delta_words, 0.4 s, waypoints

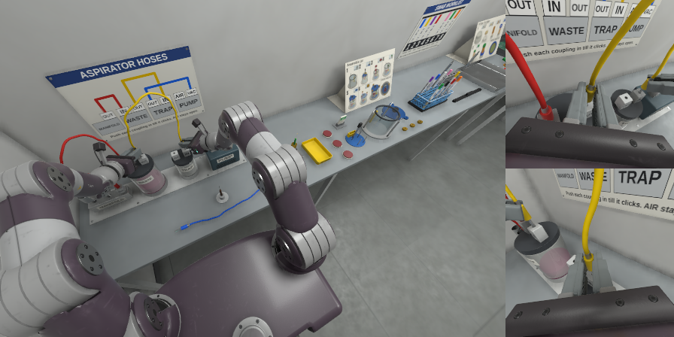R -302 642 573, -87 39 29, 32 0 95, 14. L -464 598 488, 5 39 92, 100 1 -6, 15. Base. Camera 864, 0 83 56, 100 0 0

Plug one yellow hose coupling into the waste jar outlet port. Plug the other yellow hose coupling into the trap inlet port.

R left 1 down 4 tipaway 0 close 14 L down 3 tipaway 0 close 15 B500500500
